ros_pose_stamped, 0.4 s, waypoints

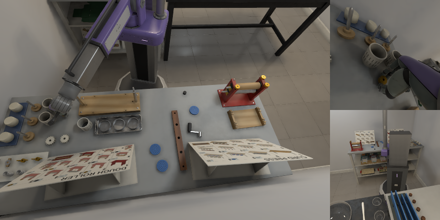R 663 -248 875, 0 0 -100, -34 -94 0, 17, tips 15 31 122, 24 63 123, 6 62 123, -8 29 71, -16 30 62. Base. Camera 933 317 1705, -44 -1 -90, -16 98 7
pose: {position: {x: 0.6628, y: -0.2478, z: 0.8752}, orientation: {x: -0.985, y: 0.172, z: 0.001, w: 0.000}}
gripper: {position: 0.0169}
thumb: {thumb_x: 0.0147, thumb_y: 0.0310, thumb_z: 0.1221}
index: {index_x: 0.0238, index_y: 0.0633, index_z: 0.1230}
middle: {middle_x: 0.0058, middle_y: 0.0625, middle_z: 0.1226}
ring: {ring_x: -0.0082, ring_y: 0.0292, ring_z: 0.0713}
little: {little_x: -0.0163, little_y: 0.0297, little_z: 0.0616}
base: {forward: 0.0000, left: 0.0000, turn_left: 0.000}

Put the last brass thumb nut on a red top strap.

pose: {position: {x: 0.6640, y: -0.2476, z: 0.8966}, orientation: {x: -0.985, y: 0.172, z: 0.001, w: 0.000}}
gripper: {position: 0.0016}
thumb: {thumb_x: 0.0166, thumb_y: 0.0490, thumb_z: 0.1159}
index: {index_x: 0.0229, index_y: 0.0534, index_z: 0.1210}
middle: {middle_x: 0.0056, middle_y: 0.0558, middle_z: 0.1195}
ring: {ring_x: -0.0082, ring_y: 0.0278, ring_z: 0.0662}
little: {little_x: -0.0163, little_y: 0.0304, little_z: 0.0589}
base: {forward: 0.0000, left: -0.0002, turn_left: 0.000}
